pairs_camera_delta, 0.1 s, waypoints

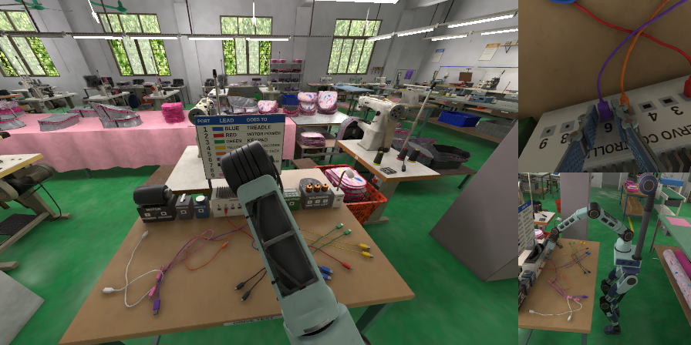R -33 184 915, -4 61 79, -99 6 -10, 26. Base. Head -6 32. Camera 723, 0 -85 -53

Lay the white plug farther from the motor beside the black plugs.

position x=+0 y=-10 z=-12 rotation rx=+0.2 ry=-0.4 rz=-0.3 grip=+1 | base forward=+0 left=+0 turn_left=+0.0 | head pan=+0.0 tilt=-0.1
